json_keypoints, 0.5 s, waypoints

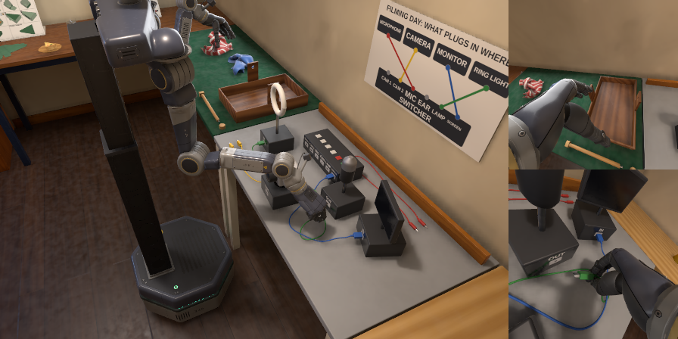R 432 -508 50, 12 7 -99, 48 -88 -1, 0, tips 13 51 120, 22 46 122, 6 56 126, -11 43 55, -22 42 51. L 441 330 361, 24 -34 -91, -82 -57 0, 96, tips 15 12 123, 21 -106 124, 4 -106 125, -13 -107 122, -28 -104 102. Base. Camera -92 -1187 1011, 30 68 -67, 91 -41 -1
{"right": {"points": [418.3, -516.5, 169.0, 427.5, -499.1, 50.2, 437.2, -516.6, 50.1], "thumb": [12.6, 51.4, 119.9], "index": [22.2, 46.1, 121.9], "middle": [5.6, 56.3, 125.9], "ring": [-10.6, 42.9, 55.3], "little": [-21.9, 42.0, 50.6]}, "left": {"points": [412.1, 371.6, 469.8, 393.8, 297.1, 360.8, 489.0, 363.4, 361.2], "thumb": [15.0, 12.0, 123.1], "index": [21.1, -105.7, 124.2], "middle": [4.0, -106.2, 125.3], "ring": [-12.5, -106.9, 121.5], "little": [-28.1, -104.4, 102.2]}, "base": [0.0, 0.0, 0.000]}

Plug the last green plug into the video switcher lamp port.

{"right": {"points": [416.1, -515.2, 165.2, 425.0, -497.5, 46.4, 434.8, -515.1, 46.2], "thumb": [17.6, 65.5, 112.9], "index": [21.1, 41.1, 119.9], "middle": [4.9, 41.4, 117.9], "ring": [-10.6, 42.9, 56.3], "little": [-21.1, 41.2, 51.3]}, "left": {"points": [412.1, 371.8, 469.6, 393.9, 297.4, 360.6, 489.1, 363.7, 361.1]}, "base": [0.1, 0.0, 0.000]}
